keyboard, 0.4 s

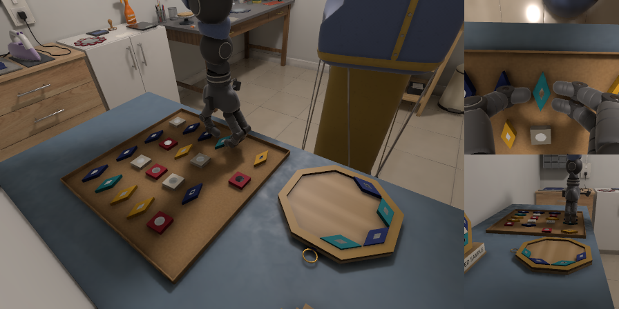R -47 442 601, 0 100 0, 76 0 -64, 32, tips 0 -28 159, 15 26 160, -15 27 161. Camera 461, -3 64 77, 100 5 0

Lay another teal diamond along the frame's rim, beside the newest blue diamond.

> a1 f4 x1
